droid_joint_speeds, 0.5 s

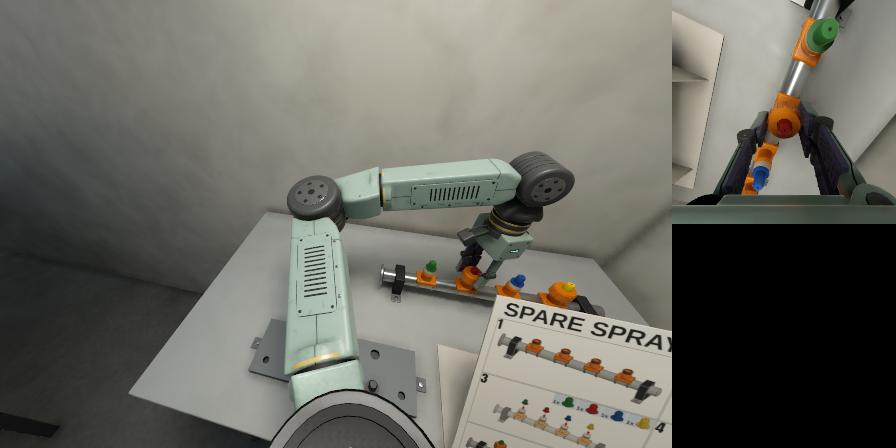R joints -21 100 76 108 76 100 164, 606 -256 109, 0 0 -100, 96 29 0, 38. Torso joints 614. Base. Camera 240 13 533, 75 11 -65, 15 -99 0

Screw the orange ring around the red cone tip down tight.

[0.00, 0.00, 0.00, 0.00, 0.00, 0.00, 0.00, 0.60, 0.000, 0.000, 0.000, 0.000]
